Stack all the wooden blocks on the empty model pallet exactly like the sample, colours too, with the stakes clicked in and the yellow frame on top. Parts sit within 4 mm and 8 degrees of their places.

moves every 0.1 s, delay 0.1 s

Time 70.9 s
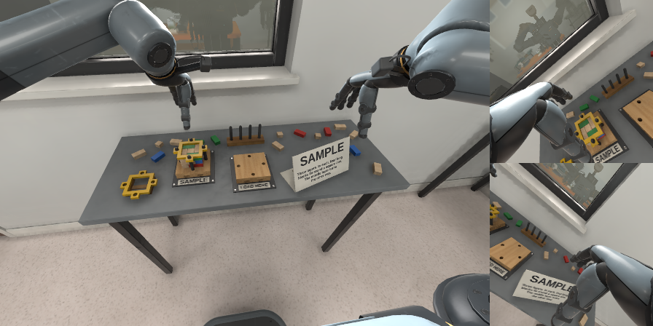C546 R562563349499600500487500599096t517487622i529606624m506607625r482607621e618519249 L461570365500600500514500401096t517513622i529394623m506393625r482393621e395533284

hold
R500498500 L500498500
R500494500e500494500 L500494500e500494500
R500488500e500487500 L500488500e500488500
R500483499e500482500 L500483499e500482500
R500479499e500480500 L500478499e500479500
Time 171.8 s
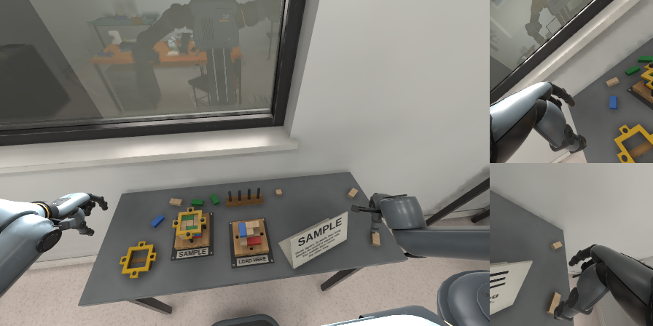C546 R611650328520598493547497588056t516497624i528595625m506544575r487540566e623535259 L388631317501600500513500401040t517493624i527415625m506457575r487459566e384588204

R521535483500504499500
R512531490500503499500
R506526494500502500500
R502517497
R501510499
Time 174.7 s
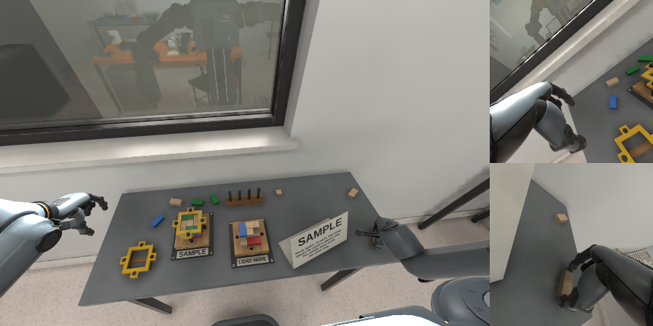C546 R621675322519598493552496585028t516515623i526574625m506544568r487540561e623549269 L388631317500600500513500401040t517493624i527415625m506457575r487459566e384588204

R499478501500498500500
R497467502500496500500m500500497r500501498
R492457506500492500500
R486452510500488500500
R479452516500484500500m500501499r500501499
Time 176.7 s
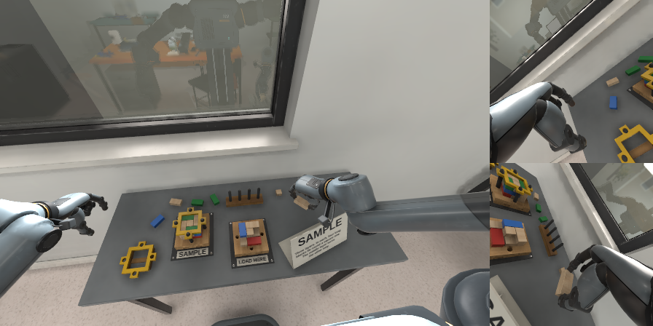C546 R545638338513598517432497573029t517514624i526574625m506545564r486543556e620541274 L388631317500600500513500401040t517493624i527415625m506457575r487459566e384588204

R451515481500479501500t501514498
R451516478499479500500
R453517476499479500500
R456518475500479501500e478517529
R462517475500480501500e478516525
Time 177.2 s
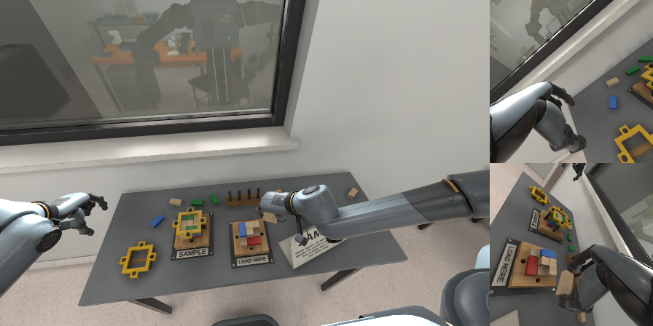C546 R520646329507598520410497544028t516515624i526574625m506545564r486543556e611551291 L388631317500600500513500401040t517493624i527415625m506457575r487459566e384588204

R469516477500482500500
R478515482500485500500
R485513487500488501500
R492509493500492501500
R497505497499495500500
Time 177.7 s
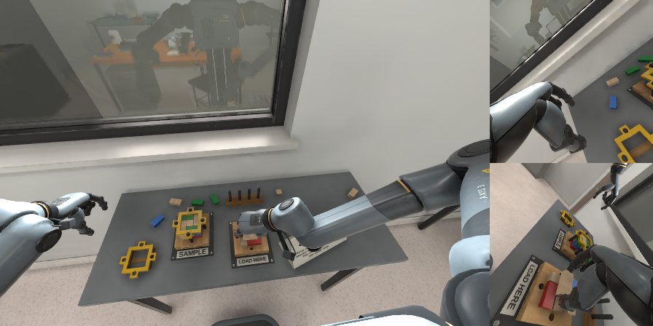C546 R502655317499598521401497510028t516515624i526574625m506545564r486543556e602559301 L388631317500600500513500401040t517493624i527415625m506457575r487459566e385588204

R500503499499497500500
R499501500
hold
hold
hold
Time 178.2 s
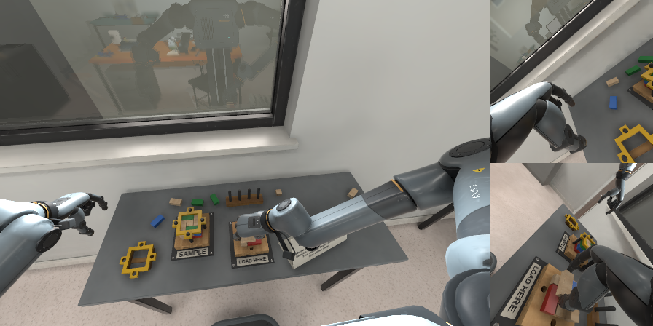C546 R501657316498598520400497505028t516515624i526574625m506545564r486543556e600560302 L388631317500600500513500401040t517493624i527415625m506457575r487459566e384588204

R499502499
R498504498500501500500
R498507499
R500509501
R501508502
R500506501
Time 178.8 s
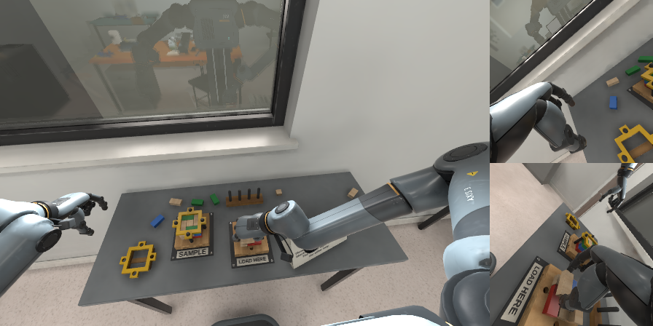C546 R500660316498598520400497506028t516515624i526574625m506545564r486543556e600562302 L388631317500600500513500401040t517493624i527415625m506457575r487459566e384588204

R499505502
R500503501
R500502500
hold
hold
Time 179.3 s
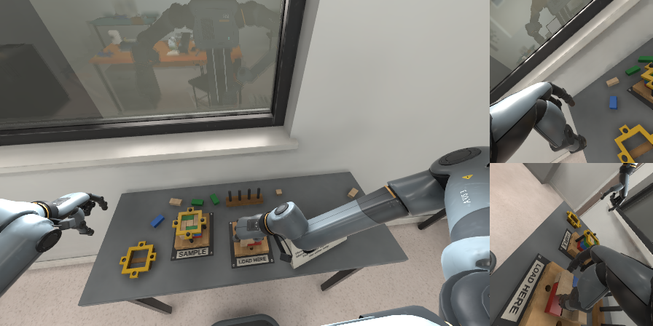C546 R500662316498598520400496506028t516515624i526574625m506545564r486543556e599565302 L388631317500600500513500401040t517493624i527415625m506457575r487459566e384588204

hold
hold
R500501500t501507499i499493499 L502501501500502499500t500506500i501493500
R500502500t501500500i500499500 L504503504500505498500t500510500i501490500
Rt500499500i500501500 L510507511500509497500
Rt500499500i500502500 L517513519500513495500
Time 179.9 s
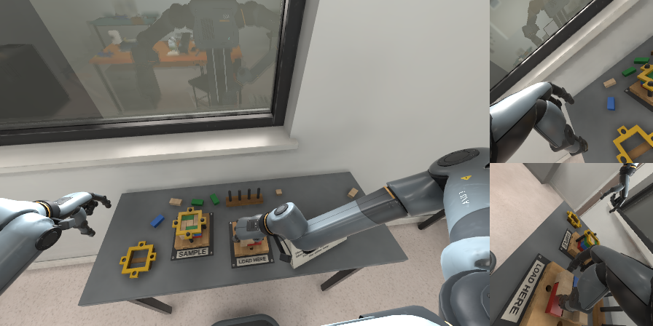C546 R500662316498598520400496506030t516513624i526575625m506545564r486543556e599565302 L389632319503600500508499400051t517500624i528407625m506457575r487459566e384587205

Rt500498500i500502500 L523521527499517494500
R500500501t500498500i500503500 L527529531498519493500
R500498501t501493500i501509500m500499504r500499504 L527537531498518493500
R500496500t501495500m500500506r500499505 L525542528498516494500
R500491500t501497500m500500506r500499505 L521543522499514495500
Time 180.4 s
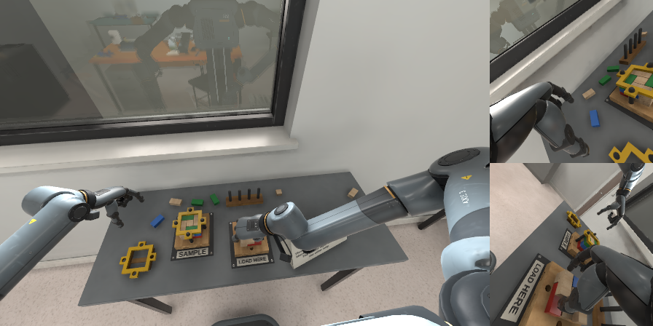C546 R500662316498598520400496506038t516508624i527582625m506544566r487542558e599565302 L403648333513599493476497403055t517503624i528405625m506457575r487459566e382591222

R501484500500501500500m500500506r500499505 L515542515499511497500
R504476503500505500500m500499505r500499505 L509537509499507498500
R509469508499509500500m500499504r500499504 L505530505500504498500
R518466515498514500500e514468490 L502520501500503499500
R528467522497517500500m500500501r500500501 L501511500
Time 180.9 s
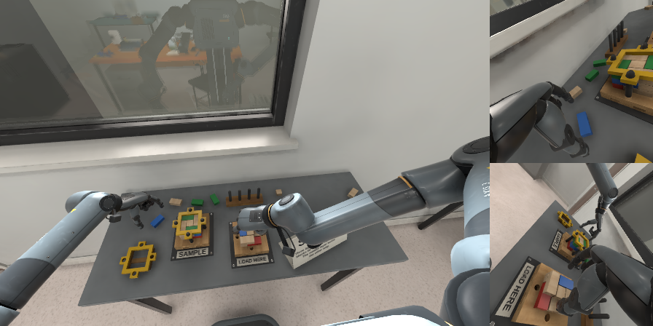C546 R503650319500598520401496515041t517507624i527585625m506543574r487540566e602556301 L409667339518598489461496408055t517503624i528405625m506457575r487459566e388599237

R536471526497519500500 L500505500
R541475526497519500500
R543479525498519501500
R545481524498519501500
R547484521497519501500
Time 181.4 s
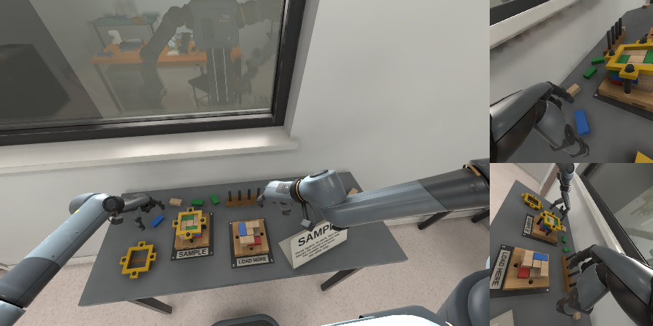C546 R525636333504599514413497549041t517507624i527585625m506544575r487540566e613541287 L409669339517598488460496408055t517503624i528405625m506457575r487459566e389600238

R549485520497519501500
R549487517498519501500
R551488516498520501500 L500500500
R552491512498520501500
R553493509498520502500
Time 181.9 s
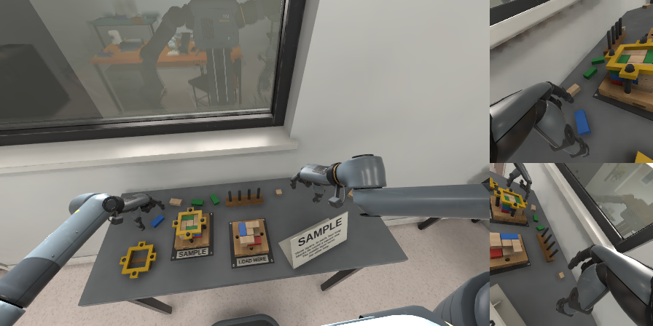C546 R552629342505600507437498577041t517507624i527585625m506544575r487540566e620534269 L409669339517598489460496408055t517503624i528405625m506457575r487459566e389600238

R553495506498521502500
R551497504498521502500
R545500501498519502500
R538503498498517501500
R528506497499515501500
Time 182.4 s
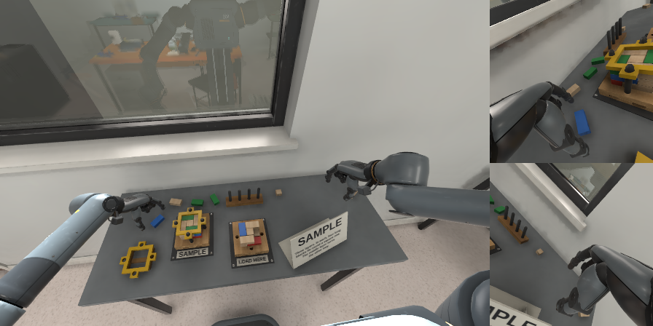C546 R579627345502600501470499595041t517507624i527585625m506544575r487540566e623532254 L409669339517598489460496408055t517503624i528405625m506457575r487459566e388600238

R520508497500512501500
R511507498500508501500
R504505499500505500500
R501503500
R500501500500501500500
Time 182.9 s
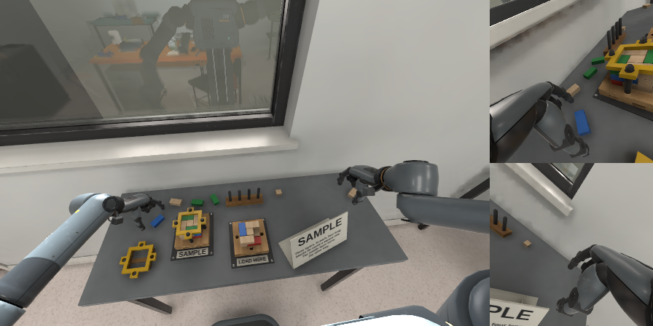C546 R586631343500600501487499599041t517507624i527585625m506544575r487540566e623532252 L409669339517598489460496408055t517503624i528405625m506457575r487459566e388600238

hold
hold
R500500500
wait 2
L501504500t500495500i500505500
L503509500t500489500i499511500
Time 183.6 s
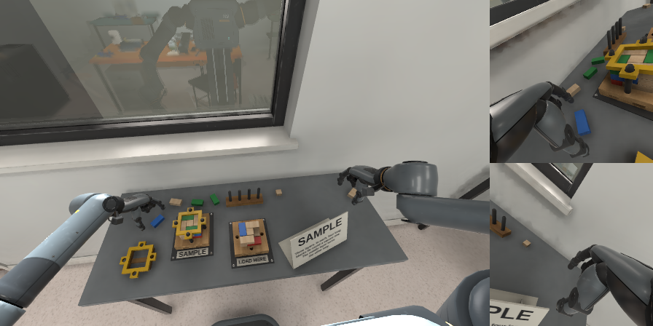C546 R586631344500600501487499599041t517507624i527585625m506544575r487540566e623532252 L409670339517598489460496408055t517503624i528405625m506457575r487459566e389600238

L504512500t500489500i499511500
L504512500t500489500i499511500
L503509500t500489500i499511500
L501506500t500490500i499510500
L500503500t500492500i500505500
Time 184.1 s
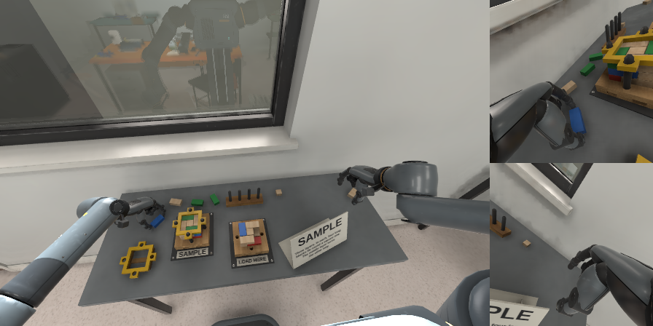C546 R586631344500600501487499599041t517507624i527585625m506544575r487540566e623532252 L410675339517598488460496408030t517486624i526423625m506457575r487459566e391602239

Lt500502500
Lt500497499i499508498m500500498r500500498
Lt501492499i499513498m500500497r500500497
Lt501489499i499511498m500500497
Lt502485498i499513497m500500497r500500497
Li499513497m500500497r500500497
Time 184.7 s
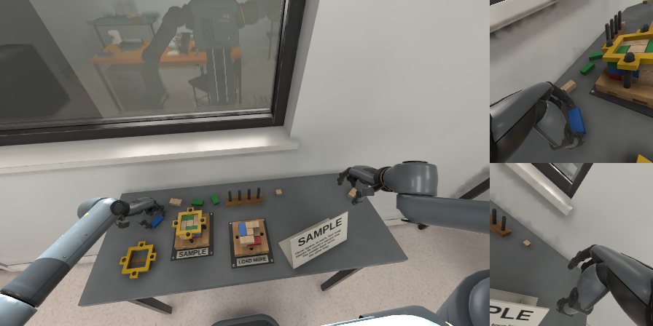C546 R586631344500600501487499599041t517507624i527585625m506544575r487540566e623532252 L410676339517598489460496408028t516486624i526426625m506456572r487459564e391603239

Lm500500497
Lm500500497r500500497
L500496500
L500489500t502487498m500500497r500499497
L501479499
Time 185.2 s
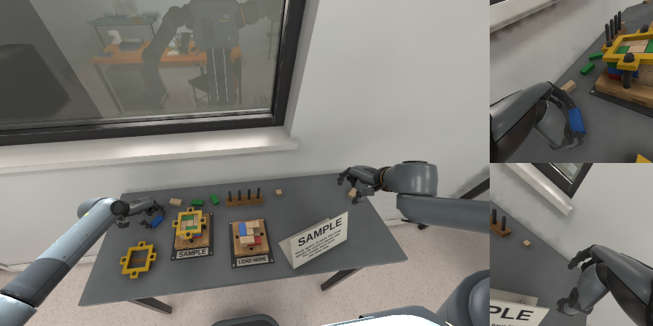C546 R586631344500600501487499599041t517507624i527585625m506544575r487540566e623532252 L410675339517598488460496408028t516486623i526426625m506456568r487459560e391602239

L503470498500498500500t502486498m500500497r500499498
L511462496500496500500
L522458494500493499500
L534460491500491500500m500499499r500499499
L543467489500491500500
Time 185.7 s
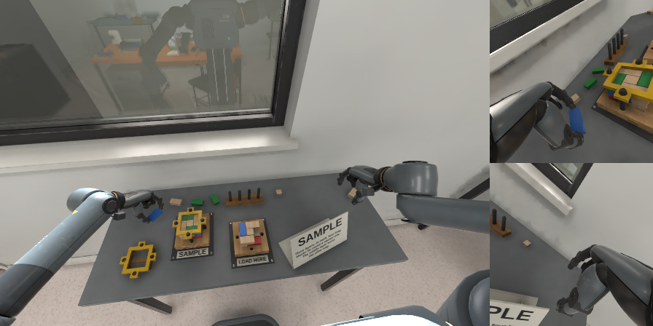C546 R586631344500600501487499599041t517507624i527585625m506544575r487540566e623532252 L416658338518598490466497406028t516486623i526426625m506456564r487458557e387599233

L550475488499491499500
L552481487499490499500
L554486487500490500500e522523497
L555491487500491500500
L556494486500491500500
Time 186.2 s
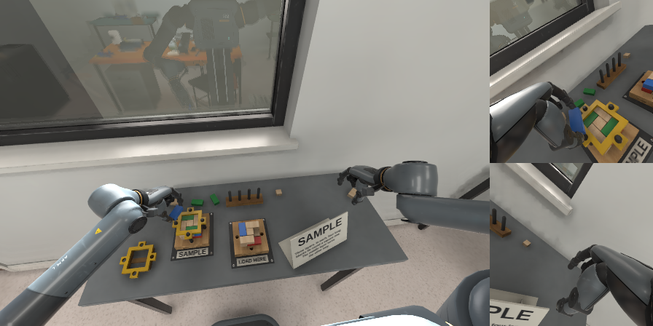C546 R586631344500600501487499599041t517507624i527585625m506544575r487540566e623532252 L442645332519598493484496401028t516486623i526426625m506455564r486457556e393606229

L556496486500491500500
L556499486500491500500
L556502486500490500500
L555505487500490500500
L555508487500491500500
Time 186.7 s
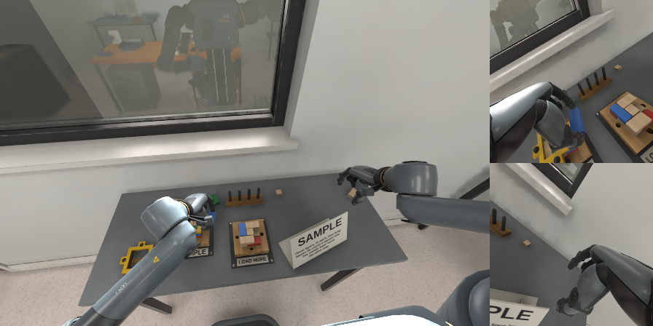C546 R586631344500600501487499599041t517507624i527585625m506544575r487540566e623532252 L473644324520598497502496400028t516486623i526426625m506455564r486457556e411619231

L554511487500491499500
L552513487500490499500
L545516488500491500500t504486499e534508504
L538518490500492500500e522503509
L528518493500493500500e511500512
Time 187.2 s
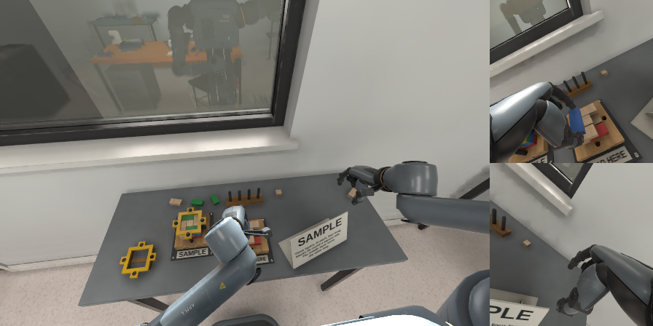C546 R586631344500600501487499599041t517507624i527585625m506544575r487540566e623532252 L501650317521598501520496402028t516486623i526426625m506455564r486457556e432626234

L518517496500495499500e507500508
L509514498500497499500
L504509499500498500500
L501505499500499500500
hold
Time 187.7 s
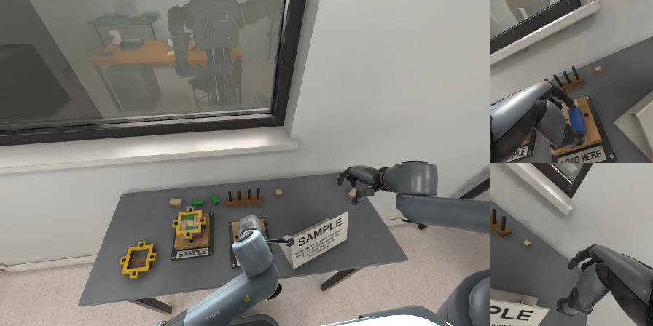C546 R586631344500600501487499599041t517507624i527585625m506544575r487540566e623532252 L510658315521598503529497404028t518486624i526426625m506455564r486457556e437626237

hold
Lt501486498
hold
hold
L499503500
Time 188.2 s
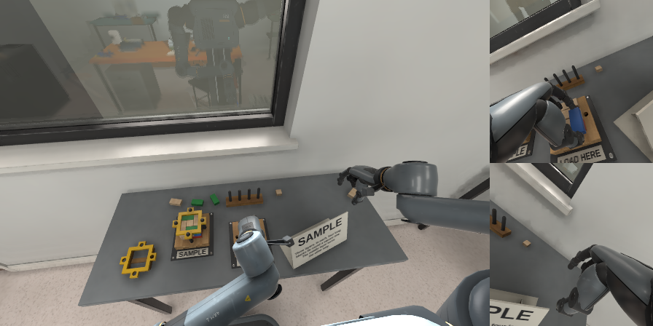C546 R586631344500600501487499599041t517507624i527585625m506544575r487540566e623532252 L510659315521598503529497404028t517486624i526426625m506455564r486457556e436626236

L498506501500501500500
L498508501
L499509500500501500500
L498508499
L498506499
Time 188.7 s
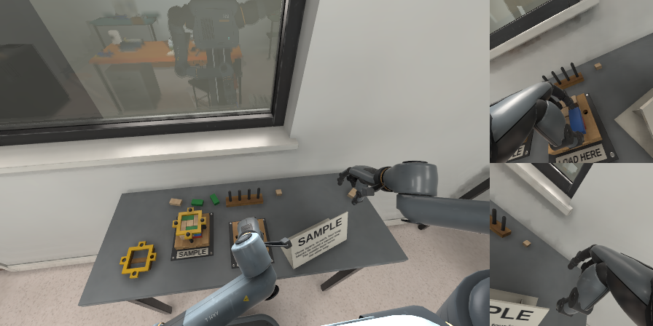C546 R586631344500600501487499599041t517507624i527585625m506544575r487540566e623532252 L509662315521598502528496404028t516486624i526426625m506455564r486457556e436626236

L498505500
L499503500
L499502500
hold
L500501500
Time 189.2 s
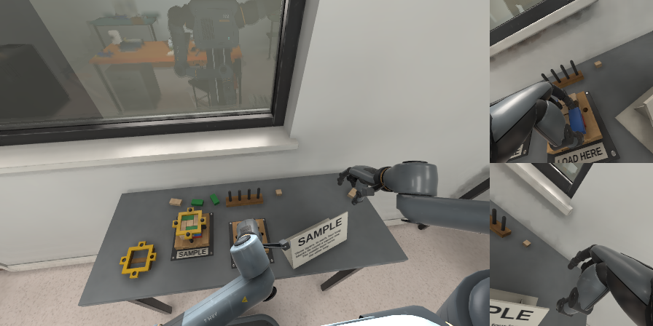C546 R586631344500600501487499599041t517507624i527585625m506544575r487540566e623532252 L509664315521598502528496404028t516486624i526426625m506455564r486457556e435626235

L500501500
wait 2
L500501500t501493499i499507499
Lt499500500i500501500
Lt500501500i500499500
Lt500501500i500498500
Lt500502500i500498500
Lt500502500i500498500
Li500498500
Lt501500500i500497500m500501504r500501504
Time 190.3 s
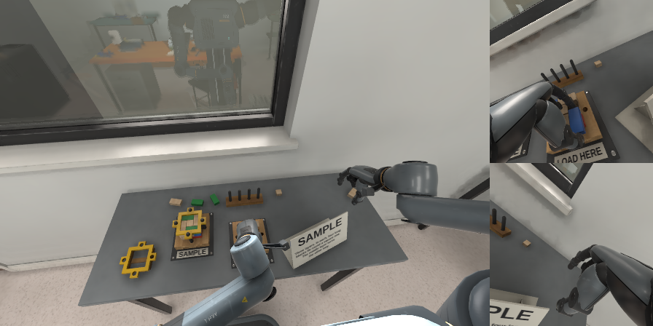C546 R586631344500600501487499599041t517507624i527585625m506544575r487540566e623532252 L509665315521598502528496404033t516489623i526423625m506455564r486457556e435626235

L500499499504500501500t501499500m500500506r500502506
L500496498511500502500m500500506r500502506
L500495497515499502500t500499500m500500506r500501505
L501495496517500502500t500499500m500500505r500501504e489498495
L500497498514500501500r500500503e490498499
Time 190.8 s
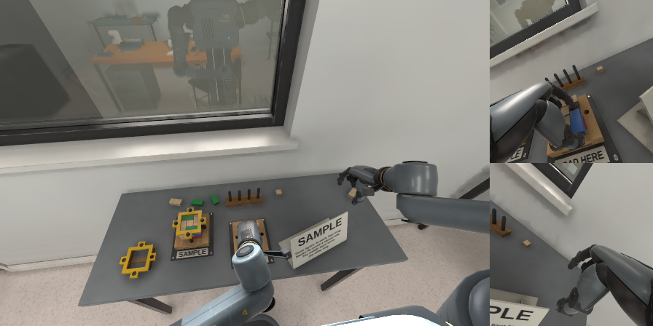C546 R586631344500600501487499599041t517507624i527585625m506544575r487540566e623532252 L509663315518597516528510405034t517488623i527421625m506456571r487460563e433626233

L500499503m500500502r500500502
L499500507
L499499509500500500500r500500501
L499500508
L500500505
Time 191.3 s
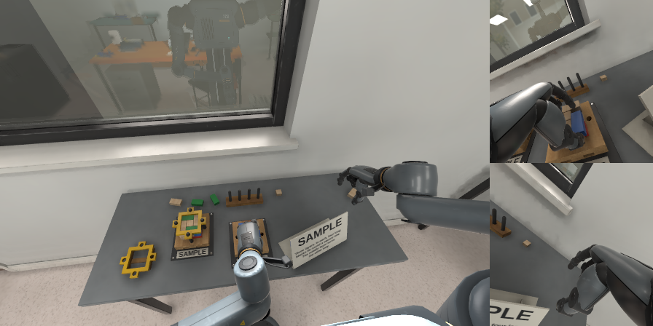C546 R586631344500600501487499599041t517507624i527585625m506544575r487540566e623532252 L509663317517595528528522406033t517488623i527420625m506456574r487460566e430625234

L499500503
L499500502
hold
L500500501
hold
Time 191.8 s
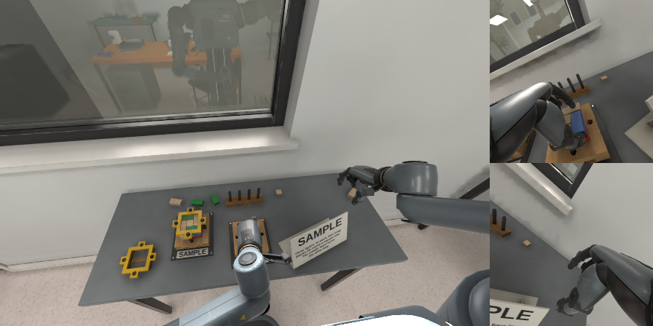C546 R586631344500600501487499599041t517507624i527585625m506544575r487540566e623532252 L508663319517595528528522406033t517488623i527420625m506456574r487460567e431625235

hold
hold
R496501502500501500500 L500499498t500505500i500495500
R491502505499502500500t500503500i500496500 L500497496
R483503510499503500500t500501500i500498500 L500493497
